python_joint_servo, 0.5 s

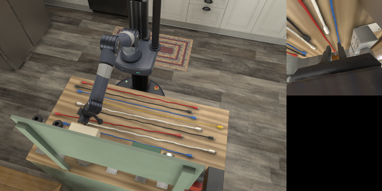R joints 0 58 53 -35 72 99, 661 -123 93, 1 -54 -84, 100 4 -2, 23. Torso joints 578. Base. Camera 1154 400 1288, -52 -15 -84, -26 97 -1
arm.servo_j([0.004, 1.015, 0.922, -0.607, 1.253, 1.730])
arm.gripper.move(0.023)
torso.move(0.578)
base.move(0.000, 0.000, 0.000)

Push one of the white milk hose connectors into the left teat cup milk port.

arm.servo_j([0.001, 1.041, 0.888, -0.614, 1.259, 1.743])
